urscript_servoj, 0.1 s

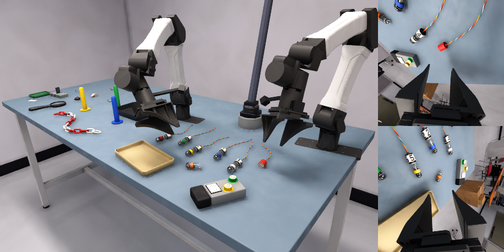R joints 13 9 111 33 53 42, 381 -95 909, 22 67 -71, 24 67 70, 50. L joints 25 -24 133 47 99 64, 278 185 888, 42 -3 -90, -59 75 -30, 50. Camera 987 403 1229, -75 -54 -37, -57 82 -5
servoj([0.2316, 0.1487, 1.9450, 0.5764, 0.9282, 0.7267]) # right
rq_move(85) # right
servoj([0.4282, -0.4189, 2.3235, 0.8221, 1.7203, 1.1149]) # left
rq_move(85) # left

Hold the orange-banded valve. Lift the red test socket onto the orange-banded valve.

servoj([0.2817, 0.3013, 1.7797, 0.7100, 0.9497, 0.9228]) # right
rq_move(92) # right
servoj([0.5340, -0.4188, 2.3238, 0.8221, 1.7955, 0.9814]) # left
rq_move(92) # left
